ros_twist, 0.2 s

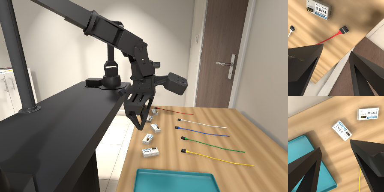R 356 -250 129, 7 17 -98, 13 98 17, 37. L 364 177 91, 47 -26 -84, -18 91 -38, 34. Camera 391 -637 337, -8 95 -32, 100 8 0

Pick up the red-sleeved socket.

right_twist: {linear: {x: 0.025, y: 0.037, z: -0.103}, angular: {x: -0.40, y: -0.03, z: 1.10}}
right_gripper: {position: 0.037}
left_twist: {linear: {x: 0.021, y: 0.007, z: -0.052}, angular: {x: 0.81, y: -0.64, z: -0.97}}
left_gripper: {position: 0.034}
